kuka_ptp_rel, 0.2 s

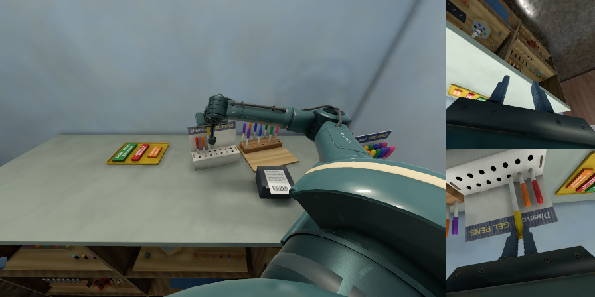R joints 82 65 -78 108 41 -74 70, 580 -377 204, 72 -29 -62, 39 92 1, 12. L joints 120 60 -125 122 -103 59 -125, 467 244 139, 42 -7 -90, 17 99 0, 46. Torso joints 369. Base. Head -40 36. Camera 96 -56 494, 62 -52 -58, -64 -77 0

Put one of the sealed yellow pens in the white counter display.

R: PTP_REL {A1 -0.61, A2 0.01, A3 -0.17, A4 -0.76, A5 -0.43, A6 1.02, A7 -0.08}
R: GRIP(9.0)
